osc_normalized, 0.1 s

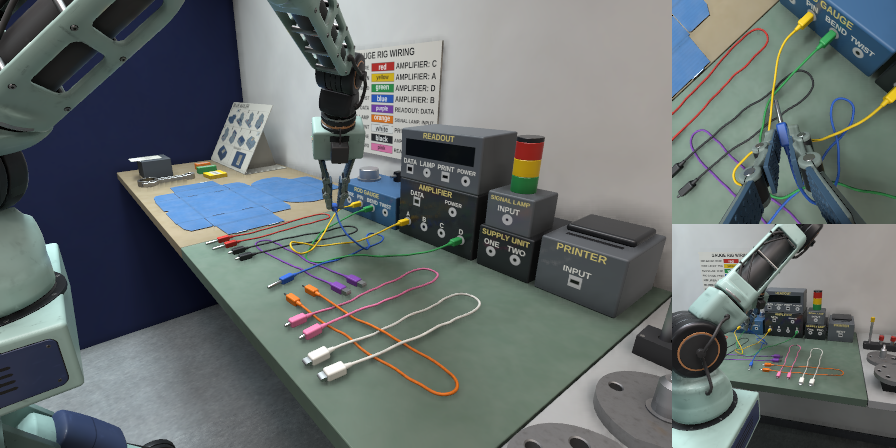R 595 129 113, 19 37 -91, 87 -49 -2, 12. Base. Camera 131 -537 355, 54 77 -35, 81 -58 -3

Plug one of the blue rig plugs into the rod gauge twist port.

[0.085, 0.036, -0.005, 0.000, 0.004, -0.264, 1.00, 0.000, 0.000, 0.000]
